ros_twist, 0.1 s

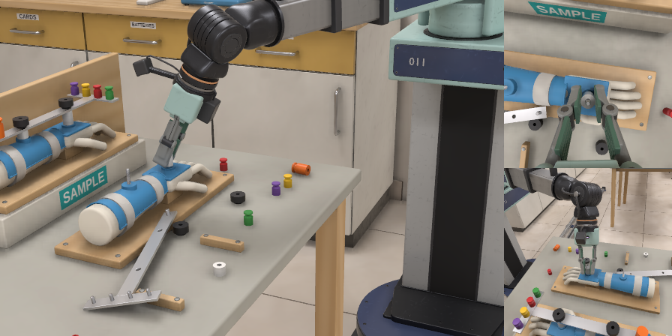R 670 -361 74, 8 -43 -90, -98 -18 0, 17. Camera 1678 291 516, -84 -41 -37, -43 90 -2

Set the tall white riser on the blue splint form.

twist: {linear: {x: 0.000, y: 0.000, z: -0.024}, angular: {x: 0.00, y: 0.00, z: 0.00}}
gripper: {position: 0.000}
